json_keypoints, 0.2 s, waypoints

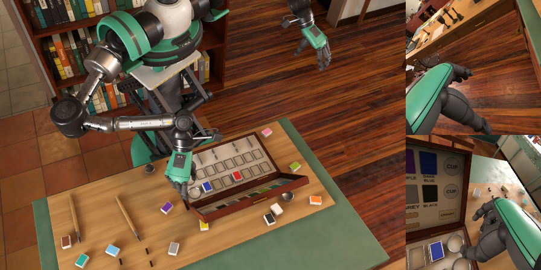R 487 -344 91, 13 10 -99, 43 -90 -4, 36, tips 15 12 124, 15 82 125, 6 43 74, -10 40 66, -22 39 59. L 449 342 149, 1 0 -100, -100 -1 -1, 96, tips 15 12 123, 21 -106 124, 4 -106 125, -13 -107 122, -28 -104 102. Base. Camera 903 -722 1075, -42 44 -79, 72 69 0
{"right": {"points": [471.8, -356.1, 209.3, 475.1, -318.5, 92.0, 498.9, -368.8, 89.8], "thumb": [15.4, 11.8, 124.0], "index": [14.9, 81.7, 125.0], "middle": [6.4, 43.2, 74.0], "ring": [-10.3, 40.1, 65.9], "little": [-21.5, 39.4, 58.9]}, "left": {"points": [447.7, 341.7, 268.6, 390.6, 341.8, 148.2, 506.6, 342.5, 149.0], "thumb": [15.1, 12.0, 123.1], "index": [21.1, -105.7, 124.2], "middle": [4.0, -106.2, 125.3], "ring": [-12.5, -106.9, 121.6], "little": [-28.1, -104.4, 102.2]}, "base": [0.0, 0.0, 0.000]}

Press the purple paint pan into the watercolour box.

{"right": {"points": [466.9, -381.3, 209.2, 467.4, -349.0, 90.3, 483.0, -402.2, 88.9], "thumb": [15.6, 11.1, 124.0], "index": [14.9, 81.9, 125.0], "middle": [6.4, 43.2, 74.1], "ring": [-10.3, 39.9, 65.9], "little": [-21.2, 39.4, 58.9]}, "left": {"points": [447.6, 341.7, 268.9, 390.5, 341.8, 148.5, 506.5, 342.5, 149.4]}}
